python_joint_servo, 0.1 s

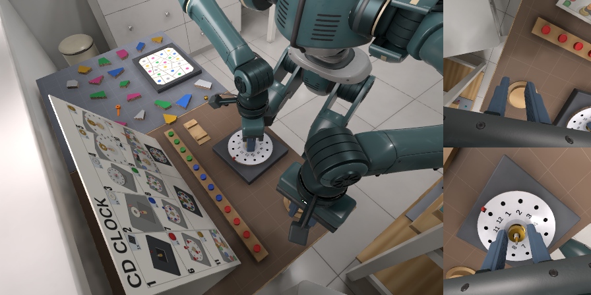R joints 110 -2 -115 86 -67 68 124, 411 72 810, 0 -1 -100, -70 -71 1, 31. L joints 94 51 -90 89 -88 93 -141, 510 289 857, 1 0 -100, 1 -100 0, 25. Torso joints 254. Base. Camera 719 321 1332, -38 -45 -81, -71 70 -6
right.servo_j([1.917, -0.040, -2.003, 1.508, -1.162, 1.184, 2.169])
right.gripper.move(0.031)
left.servo_j([1.649, 0.889, -1.571, 1.551, -1.529, 1.630, -2.469])
left.gripper.move(0.025)
torso.move(0.254)
base.move(0.000, 0.000, 0.000)

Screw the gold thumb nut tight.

right.servo_j([1.873, -0.021, -1.951, 1.511, -1.226, 1.231, 1.670])
